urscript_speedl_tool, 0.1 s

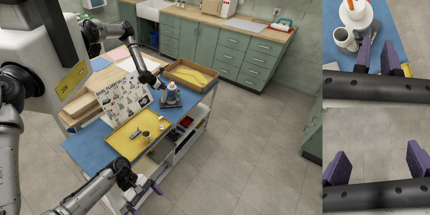R -39 688 216, 67 57 -48, -58 0 -81, 94. L 18 777 1032, 70 65 29, 38 0 -93, 20. Base. Camera 1012, 0 69 72, 100 0 0

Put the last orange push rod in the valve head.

speedl(in_tool([0.000, 0.000, 0.000, 0.00, 0.00, 0.00]), a=5) # right
rq_move(0) # right
speedl(in_tool([-0.188, 0.115, -0.070, -0.14, -0.02, 0.13]), a=5) # left
rq_move(193) # left
set_base([0.000, 0.000, 0.00])
